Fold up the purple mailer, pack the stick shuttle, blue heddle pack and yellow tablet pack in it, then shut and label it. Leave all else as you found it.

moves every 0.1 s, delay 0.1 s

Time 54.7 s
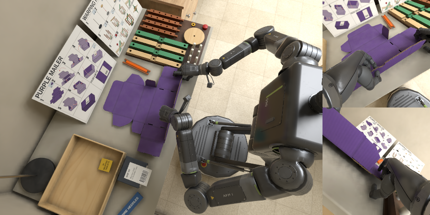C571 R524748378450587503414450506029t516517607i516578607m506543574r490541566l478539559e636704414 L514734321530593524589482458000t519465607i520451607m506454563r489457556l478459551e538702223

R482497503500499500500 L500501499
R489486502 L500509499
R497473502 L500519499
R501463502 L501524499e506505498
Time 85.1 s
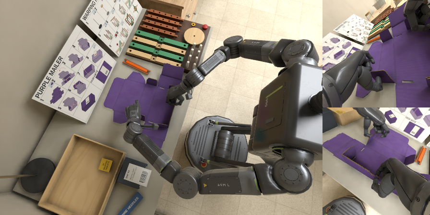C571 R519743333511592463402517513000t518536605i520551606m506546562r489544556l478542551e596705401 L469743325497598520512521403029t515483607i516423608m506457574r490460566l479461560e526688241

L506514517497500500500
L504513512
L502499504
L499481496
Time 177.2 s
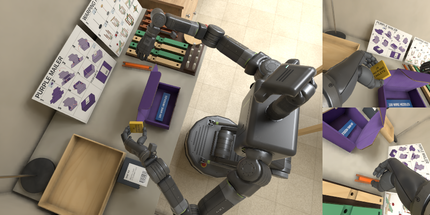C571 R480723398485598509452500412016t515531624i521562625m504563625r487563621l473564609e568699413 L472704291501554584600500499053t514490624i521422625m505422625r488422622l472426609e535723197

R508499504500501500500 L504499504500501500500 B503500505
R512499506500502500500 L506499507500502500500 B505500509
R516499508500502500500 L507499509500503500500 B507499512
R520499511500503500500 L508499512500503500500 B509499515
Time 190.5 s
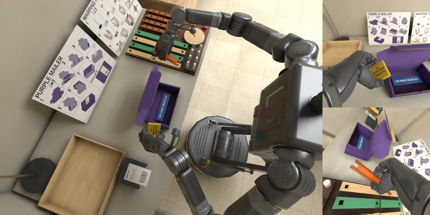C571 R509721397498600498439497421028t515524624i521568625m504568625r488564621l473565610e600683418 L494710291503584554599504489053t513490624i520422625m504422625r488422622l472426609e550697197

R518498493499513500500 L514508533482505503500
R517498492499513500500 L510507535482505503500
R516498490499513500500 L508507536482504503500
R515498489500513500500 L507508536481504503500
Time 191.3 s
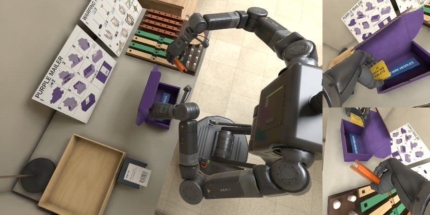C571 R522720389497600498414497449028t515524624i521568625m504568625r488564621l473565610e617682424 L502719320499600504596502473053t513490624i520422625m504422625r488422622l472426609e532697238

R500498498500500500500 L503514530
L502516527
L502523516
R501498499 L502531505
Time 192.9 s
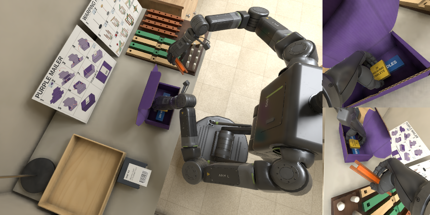C571 R522720389497600498414497450029t515524624i521568625m504567625r488564621l473565610e617682424 L503745333497600500596503473058t513492624i521420626m504420626r487420622l472423609e538706247

Lt501508500i500489500m500489500r500489500l500484499
Lt501504500
Lt501501500i500496500
L500495499
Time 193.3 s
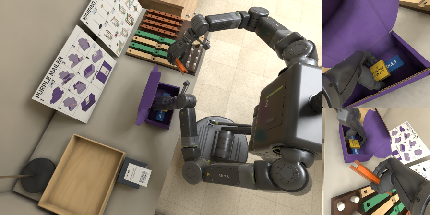C571 R522720389497600498414497450029t515524624i521568625m504568625r488564621l473565610e617682424 L503744333497600500596503473074t514499624i521409626m504409626r487409622l472407608e538706247

L500476499500500498500
L500456498500500497500t501496500i500501500m500503500r500502500l500503501
L502452495t500491500i500507500m500508500r500507500l500508501e486482502
L503459489500500499500t500487500i500511500m500512500r500511500l500512501e488484496
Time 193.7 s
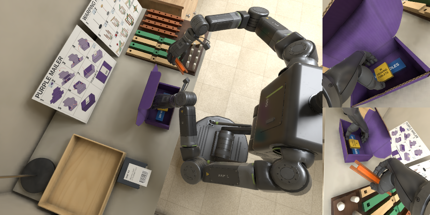C571 R522720389497600498414497450029t515524624i521568625m504568625r488564621l473565610e617682424 L503732332499600501596501473071t515496624i521410626m504411626r487410622l473410609e534701247

L501466480504499499500t500488500i500511500m500512500r500511500l500509500
L498471472509498498500t500489500i500511500m500512500r500512500
L496479465513497498500t500490500i500512500m500512500r500512500l499506499
L494484461516496497500t500491500i500506500m500506500r500506499l499509499
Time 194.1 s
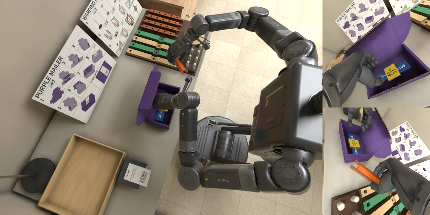C571 R522720389497600498414497450029t515524624i521568625m504568625r488564621l473565610e617682424 L503719324501600510597502475041t515481624i521425626m504426626r487425622l473422610e533699235

L494489460517496497500t500498500i500506500m500504500r500505499l500503500
R500499497500501500500 L493490459518496497500t500497500l500503500e519502445
R498498487500508500500 L493490459518496497500t500497499i500505499m500503499r500502500l500502500e523498444
R495497474500515500500 L493490459517496497500t500499500i500501500m500501500l500502500
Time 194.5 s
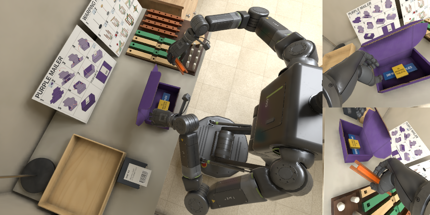C571 R522720388497600498412497452029t515524624i521568625m504568625r488564621l473565610e617683424 L500714308503594535598503482028t515475624i521432626m504432626r487432621l472428609e541700212

R494497468501517500500 L491490460517496497500t500499500l500501500
R494498467501518500500 L487491463517496497500i500499500
R493498468500518500500 L479490471517496498500
R493498469499518500500 L471490480517496498500
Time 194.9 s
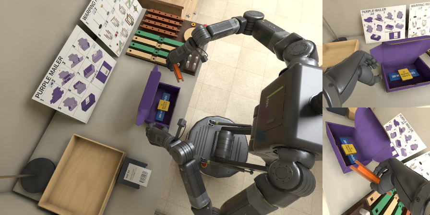C571 R519720375497600500403497476029t515524624i521568625m504568625r488564621l473565610e609688420 L495709292504582557599503488026t515474624i521433625m504433626r487432621l472430609e553697194

R492498469500519500500e472512483 L465491491517496497500
R492499469500519499500 L463492498517495497500
R491501470500518499500 L463493502517495498500
R490501470500518500500 L466494502516496498500
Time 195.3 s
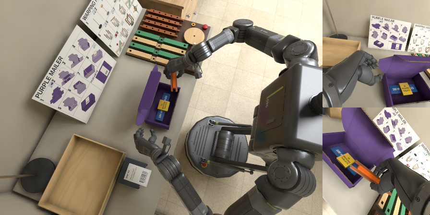C571 R516720362498600500400498503029t515524624i521568625m504568625r488564621l473565610e597693411 L480705290503564576600501495026t515474624i521433625m504433626r487432621l472430609e553699195

R489502470500517500500 L479495501511497499500
R489503471500515500500 L493497501
R489505471500509500500 L501499501
R489504472
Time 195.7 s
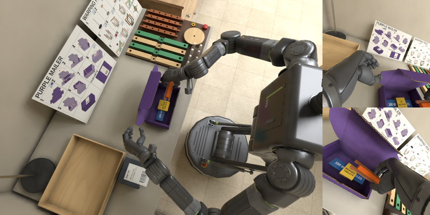C571 R511721349498600500404498527029t515524624i521568625m504568625r488564621l473565610e585698397 L472704290501554584600500499026t515474624i521433625m504433626r487432621l472430609e552701198

R488504473
R488504473
R488505472500500500500
R490504474e485499479
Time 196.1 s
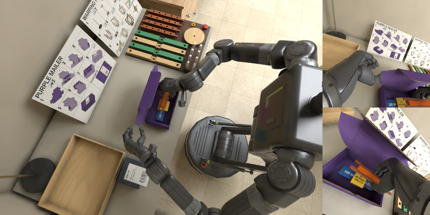C571 R505724337498600500404498527029t515524624i521568625m504568625r488564621l473565610e577700387 L472704290501554584600500499026t515474624i521433625m504433626r487432621l472430609e552701198

R494502484
hold
hold
hold
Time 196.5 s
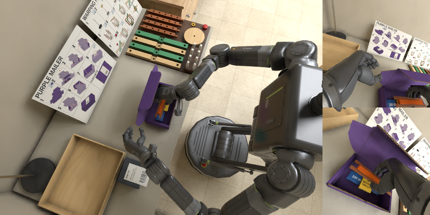C571 R502725331498600501404498528029t515524624i521568625m504568625r488564621l473565610e575699384 L472704290501554584600500499026t515474624i521433625m504433626r487432621l472430609e552701198

hold
R502511500500499501500 L501499500
R502523501500498501500
R503529503500498501500t502520495
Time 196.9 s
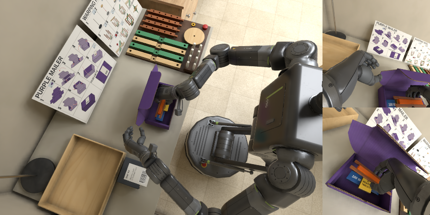C571 R503728331498600501404498527029t515524624i521568625m504568625r488564621l473565610e577701384 L472704290501554584600500499026t515474624i521433625m504433626r487432621l472430609e552701198

R502527503
R502522502
R502515500t501515497i499491498m500494498
R501508500t500505499i500497499m500498499r500499500
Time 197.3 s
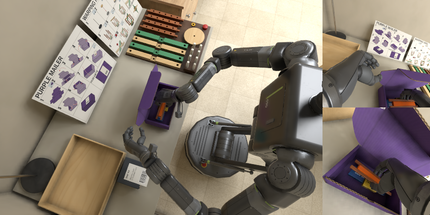C571 R503739332497600501403497525029t516524624i521568625m504567625r488564621l473565610e581705384 L472704290501554584600500499026t515474624i521433625m504433626r487432621l472430609e552701198

Rt500499500i500501500m500501500r500501500l500501500
Rt500498500m500502500r500502500l500502500
Rt500498500i500503500m500503500r500503500l500503500
Rt500497500i500503500m500503500r500503500l500503500
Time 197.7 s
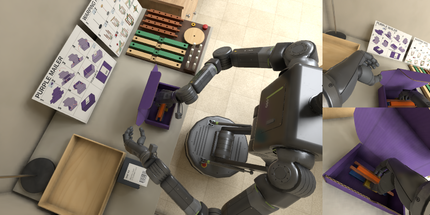C571 R503740332497600501403497525031t516522624i521569625m504569625r488565621l473566610e581705384 L472704290501554584600500499026t515474624i521433625m504433626r487432621l472430609e552701198

Rt500494500i500506500m500506500r500507500l500507500
Rt500494500m500506500r500510500l500511500
Rt499495500i500504500
Rt500499500
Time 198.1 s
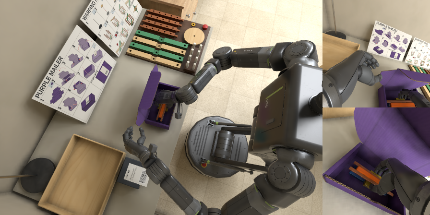C571 R503741332497600501403497525043t515517624i521575625m504575625r488574621l473576610e581705384 L472704290501554584600500499026t515474624i521433625m504433626r487432621l472430609e552701198

R501496501t500501500
R501484501r500501500e495493504
R502470501t500504500i500498500m500498500r500498500l500499500e491488505
R505463504t500505500i500496500m500496500r500496500l500494500
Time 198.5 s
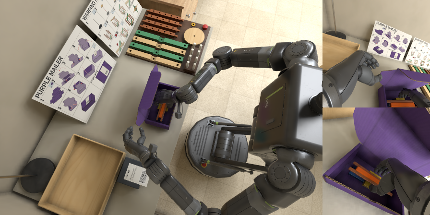C571 R503736332497600500403497525044t515517624i521576625m504576625r488576621l473579610e579703385 L472704290501554584600500499026t515474624i521433625m504433626r487432621l472430609e552701198

R508462508500500501500t500505500i500496500m500496500r500496500l499491500
R511467516496501502500t500504500i500496500m500496500r500496500l499498500
R513471525491502503500t500504500i500496500m500496500r500496500l500497500
R515479533487503504500t500504500i500496500m500496500r500496500
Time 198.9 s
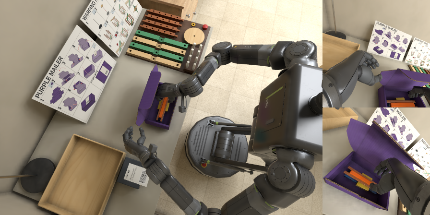C571 R506721336494600497404496526033t515523624i521571625m504571625r488571621l472572610e581700392 L472704290501554584600500499026t515474624i521433625m504433626r487432621l472430609e552701198

R516485537485504506500t500502500i500500501m500500501
R516489538484504506500t500509498i500496499m500498499e543501535
R516490538483504506500t500502500i500499500m500499500
R516490539483504506500t500508498i500495499m500497499
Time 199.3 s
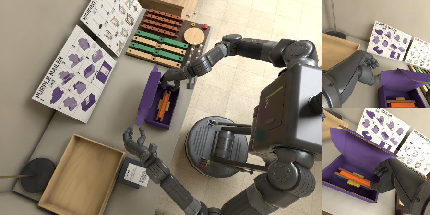C571 R512715351486596475406494533023t515529624i521567625m504568625r488568621l473570610e599700407 L472704290501554584600500499026t515474624i521433625m504433626r487432621l472430609e552701198

R516490538484504506500t499497501i500501501m500499501
R513490538484504506500
R509490538484504506500
R498490536484505506500
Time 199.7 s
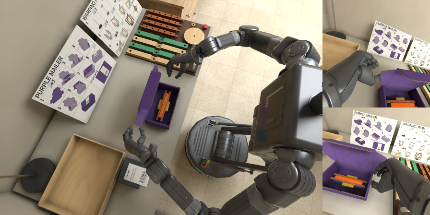C571 R517711367475585454408495540024t515528624i521567626m504567626r488568621l473570610e619697417 L472704290501554584600500499026t515474624i521433625m504433626r487432621l472430609e552701198

R486490532484505506500
R476491526484504507500
R469492522484504507500
R467493519484505506500
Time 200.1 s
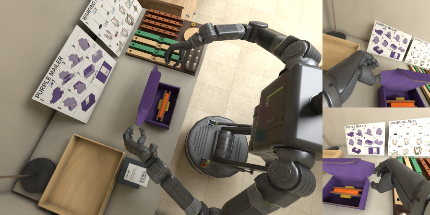C571 R510706379464569437412497547025t515527624i521567626m504567626r488568621l473570610e621698417 L472704290501554584600500499026t515474624i521433625m504433626r487432621l472430609e552701198

R469494517485505506500
R481496510490503504500
hold
hold
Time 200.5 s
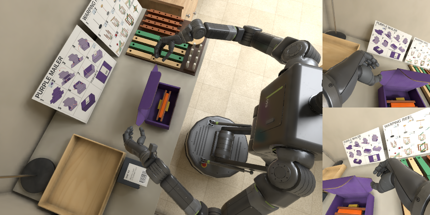C571 R499704385457554428414500551025t515527624i521568626m504567626r488568621l473570610e616700414 L472704290501554584600500499026t515474624i521433625m504433626r487432621l472430609e552701198

R502499499
hold
hold
hold
R500500499
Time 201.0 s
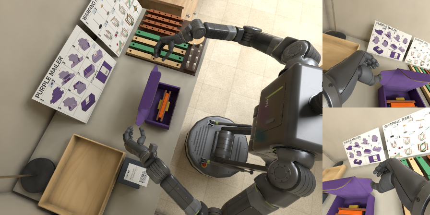C571 R499704385457554428414500551025t515527624i521567626m504567626r488568621l473570610e616700414 L472704290501554584600500499026t515474624i521433625m504433626r487432621l472430609e552701198

hold
hold
hold
R495507489 L501507512
R489514479 L501515524
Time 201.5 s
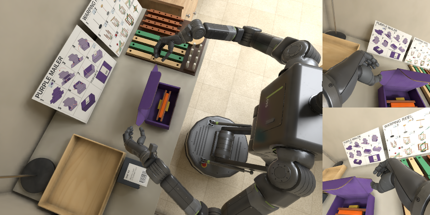C571 R498704384457554428414500551025t515527624i521568626m504567626r488568621l473570610e615701413 L472704291501554584600501499026t515474624i521433625m504433626r487432621l472430609e551702199

R485518474 L501519530
R486516476 L501517527
R492510485 L502510516
L502503505
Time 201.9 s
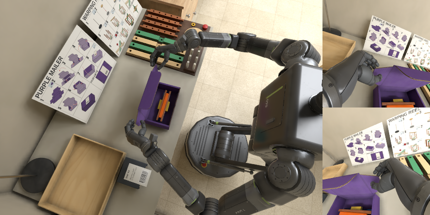C571 R492712374457554428414500551025t515527624i521567626m504567626r488568621l473570610e610706407 L472712303501554584600500498026t515474624i521433625m504433626r487432621l472430609e550707208

hold
Rt500503500i500496500m500497500r500498500l500497499 Lt500498500i500503500m500504500r500502500l500503500
Rt500505500i500494500m500494500r500496500l500495499 Lt500495500i500505500m500506500r500504500l500505500
Ri500494500l500495500 Li500505500m500506499r500504500l500505500
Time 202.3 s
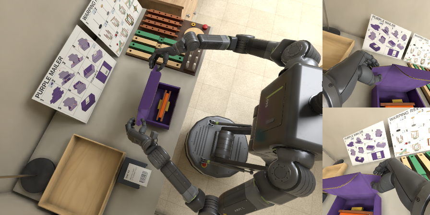C571 R492712373457554428414500551022t515528624i521566626m504565626r488567621l473568609e610706407 L472712303501554584600500499023t515473624i521434625m504435626r487433621l472431609e551707208

Rt500504500i500493500m500494500r500496500l500496500 Lt500496500i500505500m500506499r500504500l500505500
Rt500504500i500493500m500494500r500496500l500496500 Lt500496500i500505500m500505500r500504500l500505500
Rt500504500i500493500m500494500r500496500l500495500 Lt500496500i500505500m500504500r500504500l500506500
Rt500504500i500493499m500494499r500496500l500496500 Lt500496500i500505500m500505500r500505500l500506500
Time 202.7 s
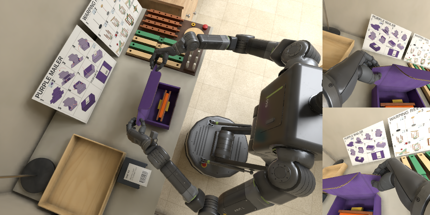C571 R492712374457554428414500551008t515534624i521557626m504557626r488562621l473563609e610706407 L472712303501554584600500499011t515467624i521441625m504442625r487438621l472438609e551707208

Rt500505500i500494499m500494499r500496500l500495500 Lt500496500i500505500m500505500r500505500l500506500
Rt500505500r500496500l500495500 Lt500496500i500506500m500505500r500505500l500506500
Rt501507497i499496498m500499499r500493500l500492500 Lt500496500i500505500m500504500r500505500
Rt503522491i499489495m501496497r500490500l500492500 L501499500t500499500m500501500r500505500l500503500
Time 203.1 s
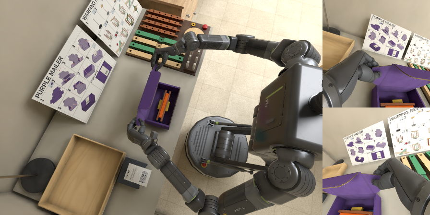C571 R492712374457554428414500551001t515536625i521552626m504552625r488557621l473556609e610706407 L472712303501554584600500499002t515463625i521446626m504447626r487444621l472446609e551707208

Rt505534482i498482491m501492495 Lt501486495i499508497m500504498r500508500l500504500
Rt505535481i498480490m501491495r501495498 Lt503472487i499515493m501507496
Rt505535481i497479489m500490495r501493497 Lt505463479i498520489m501510494r501506498
R502498499500501500500 L502499500500499500500r502508496
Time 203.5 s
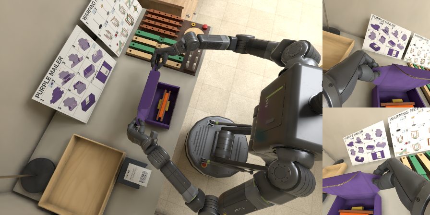C571 R492712373457554428414500551000t516540623i522552625m505552624r487551622l473549609e610706407 L472712303501554584600500499000t516461624i522448626m504449625r487450623l472450610e550707208

R509498495500507500500i497478489r501494497 L510498499500493500500t504465480i497521489m500510494l500501500
R516498490500514500500t504534481m501492496r501494497e515517488 L518497499500486500500t504466481i497522489e518518506
R518497485500518500500e513524478 L522497502500482500500m501510495e522524515
R515497482500519500500e507528469 L522497506500481500500r501506497e522528526
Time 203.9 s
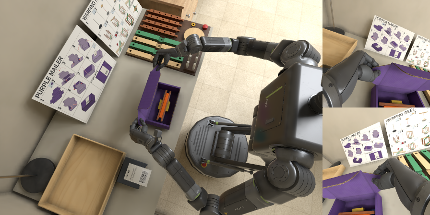C571 R496712372448555435422500563000t515540623i521552625m503551624r487550622l473549609e615712402 L476712302490555583599501512000t516459623i521447626m502449624r487451622l472451610e557714211

R510498480500519501500e501529462 L520498511501481499500e522528535
R507499478499519501500e496527457 L518499515501481499500t504466481i499524488r501503499e520526540
R504499475499518500500t504532482i498475487r501497499 L516500517501481500500e518522544
R502501474499518500500 L514501519501481500500
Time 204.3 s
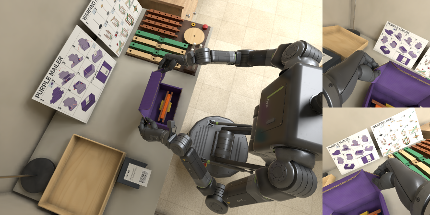C571 R500711367431555453444499583000t516540623i521554626m503549623r488546620l473549609e614723386 L483711305466555576592501540000t517460623i520446626m503451624r488455620l472451610e565724225

R499502474499518500500t502533482i498477488m501495498r501499500 L512502521501482499500
R496503475499516500500t503534481i499477489m501493497e484509461 L511503523501485499500i499524489r500501499e508507540
R495503479499508500500e488503480 L508503520502492499500e501502523
R495503485498499500500e495500495 L504503515502501499500
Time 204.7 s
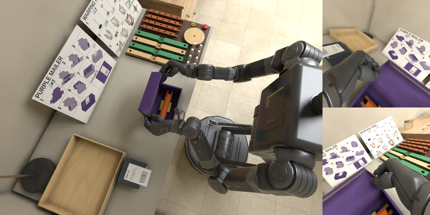C571 R501711362420555475469498595000t518541623i520556627m503552624r488546620l473549609e610727371 L486710308445555563576502564000t518458623i520443627m503447625r488454620l472451610e569728240

R496503495498489500500e504496516 L499503506502512499500
R497503504498481499500 L495503498501520498500
R496503510498477499500 L492503494501522498500
R495502514498478500500t501525488i499480492m501493497 L489502492501522499500t501475487i499520492m502508496
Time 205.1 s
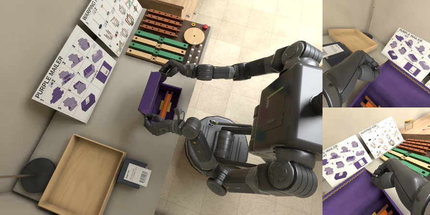C571 R501711364424555464456499590000t518542623i520556627m503552625r488546620l473549609e613724383 L484711307455555570585501553000t519458623i520444627m503448625r488454620l472451610e566725229

R495501516499480500500t500509497i500494498m501499499r500499500 L488501489501520499500t500491497i500506498m501502499r500501500
R498500518499484499500t500499500i501502500m500502500r500501500l500501500 L489500486501516499500t500501500i501498500m499498500r500499500l500499500
R504498520499491500500i503503501m500503500r500501500l500502500 L493498481501510500500t500501500i502497500m499497500r500498500l500498500
R511495521t500499499i501504500m499503500r500501499l500503500 L498496476501503500500t500501499i500496500m499497500r500498499l500497500e501487471
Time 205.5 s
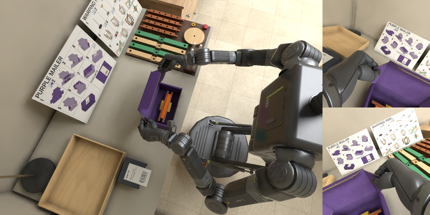C571 R499711370436555446435500576000t518539624i519556626m503552625r488548621l473550609e617717398 L480711302474555580595500531000t519460624i520444626m503448625r487452621l472451609e561718214

R521493524499502502500t500499499i501504500m499503500r500502499l500503500 L504493468502498501500t500500499i500496500m500497500r500499499l500497500
R526491528499505503500t499496500i500507500m500507501r500507500l500505500 L507491463502495502500t499505500i500493500m500493500r500493500l499493500
R517492521506504503500t498487501i501510500m501512501r500514501l499516500 L504491474497497506500t498512501i501491499m500488500r500487501l499484500
R504492513514501504500t498483501i501513499m501514500r500516501l499517501e506494508 L497492488490499511500t497517501i501488499m501486500r500483501l500483500
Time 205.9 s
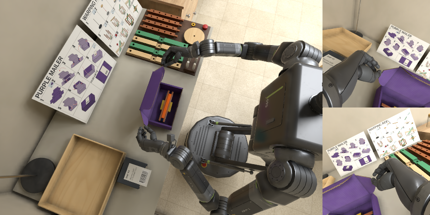C571 R508708381433552448438498578009t518536623i520562626m502558625r488553621l473555609e627714403 L482708288470553579594502534009t519463623i520437626m503442625r488447620l472445609e567715203

R496493508518500504500t498481501i501514499m501517500r500517501l499518501 L492494495487500513500t497519501i501486499m501485500r500482501l500482500
R494494507519499504500t499481500i500516499m501518500r500518501l500519500 L491494496486501513500t498520501i500485500m501484501r500481501l501483500
R494494506519499504500t499485500i500514500m501516500r500520500l500516500 L492494497486501513500t499516500i500486500m501484500r500486501l500482500
R494494505519500504500t500492500i500508500m500509500r500513500l501510499 L492494499486501514500t500509500r500486500l501488499
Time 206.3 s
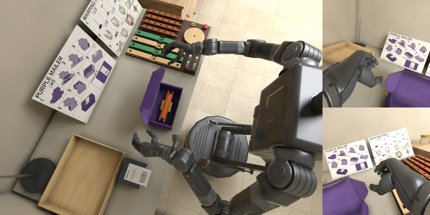C571 R506706385430560462438474574052t515513624i521581625m504580625r488576622l472580610e626712405 L478706286460561569592526530051t515487625i521420625m504422625r487424622l472420610e565714202

R494494503519500504500r500508499l501505499 L492494501487501514500
R492495501518499504500t500499500m500501500 L493495503487501513500t500501500
R491496500518499504500 L493496504487500513500e494499504
R491496499519499504500 L492496506487500513500
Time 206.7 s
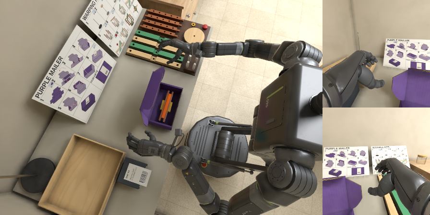C571 R503704387426564479440451563063t515507624i521586625m504586625r488587621l473588609e624713404 L474704286448564557584549521064t515493624i521414625m504414625r487413622l473412609e563713204

R491497499519500504500 L493496506486501513500
R491497498518500504500e493502496 L494497507486501513500
R491497497518499504500e494501497 L494497507487500514500
R491498497519499504500e494503495 L494498508487501514500
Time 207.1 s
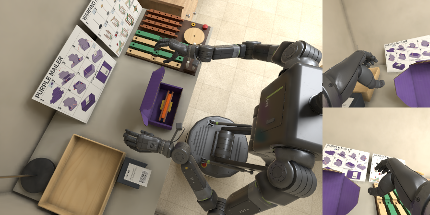C571 R499703387422563497443432546064t515507624i521586625m504586625r488587621l473589609e621714402 L471703288436563544573568508064t515493624i521414625m504414625r487413622l473412609e561714207

R491499496519499504500e494505493 L494499508486501513500
R491499495518500504500e494505492 L495499508487501513500
R491499495518500504500e494505492 L495499508487501514500
R491500495519499504500e495505492 L495500508486500514500
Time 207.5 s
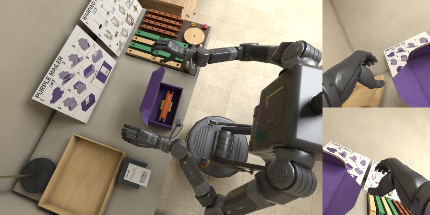C571 R495702386419557513447419524064t515507624i521586625m504586625r488587621l473589609e618716399 L468702291424557532558581492064t515493624i521414625m504414625r487413622l473412609e560715210

R491501496519499504500e496506491 L495501508487500513500
R491501496518499505500e496506490 L495501509487501513500
R492502495518499504500 L495502509487501513500
R492503495519499504500 L495502508487501513500
